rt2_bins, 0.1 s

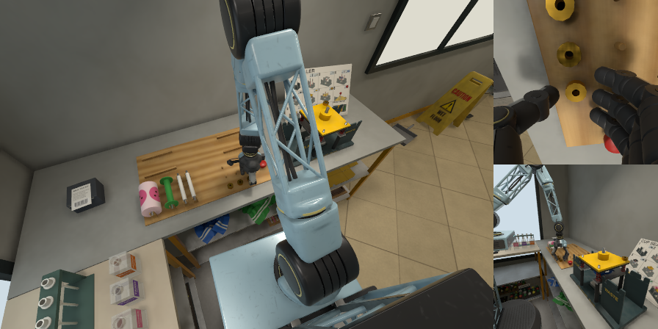R 535 -20 43, 0 0 -100, 99 -14 0, 42, tips 0 -33 176, 30 31 178, 0 32 178, -30 31 178. Base. Head -19 53. Camera 10 179 887, 57 -20 -80, -33 -94 0

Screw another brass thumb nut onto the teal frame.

0 127 128 126 128 128 128 185 128 128 128 128 128 128 128 128 128 128 128 128 128 128 128 128 128
